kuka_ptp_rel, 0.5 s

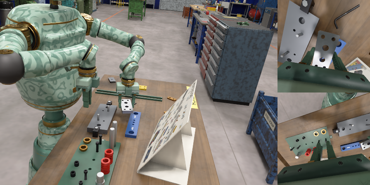R joints 93 55 -91 134 123 -108 103, 333 -203 206, 1 0 -100, -19 98 0, 19. L joints 77 28 -96 107 101 -97 51, 392 82 78, 1 -1 -100, 87 49 0, 56. Torso joints 421. Base. Camera 786 -957 663, -28 87 -42, 94 34 9

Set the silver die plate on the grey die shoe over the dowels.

R: PTP_REL {A1 0.13, A2 -0.14, A3 0.00, A4 -0.10, A5 0.16, A6 -0.07, A7 0.07}
L: PTP_REL {A1 0.63, A2 -7.22, A3 -0.95, A4 2.19, A5 0.54, A6 -2.28, A7 -3.09}
L: GRIP(45.7)
